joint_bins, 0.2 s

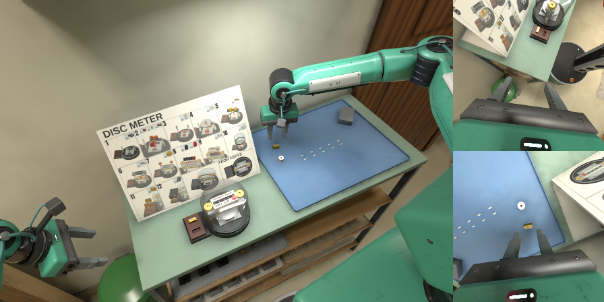R joints 98 37 -105 97 -85 79 -98, 610 -175 72, 0 0 -100, 40 91 0, 36. L joints 116 87 -113 107 -61 78 -65, 482 434 156, 6 -50 -86, -99 -13 0, 71. Torso joints 594. Base. Camera 109 242 763, 59 -26 -76, -48 -87 -7

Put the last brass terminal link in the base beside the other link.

126 128 127 128 126 126 128 83 128 128 128 128 128 128 128 164 128 128 128 128
